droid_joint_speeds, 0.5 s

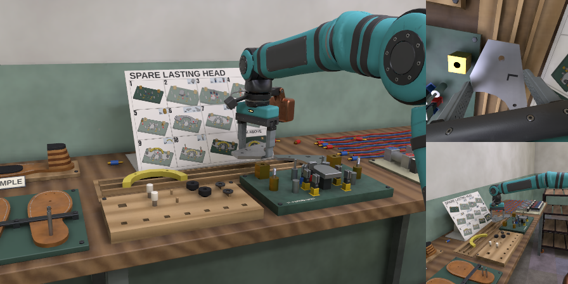R joints 57 19 82 0 79 65, 487 -662 54, 0 0 -100, 84 -54 -1, 84. Base. Camera 348 403 379, 23 -93 -28, -97 -24 2

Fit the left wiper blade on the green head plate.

[0.04, -0.37, 0.41, 0.00, -0.05, -0.04, 0.33, 0.000, 0.000, 0.000]
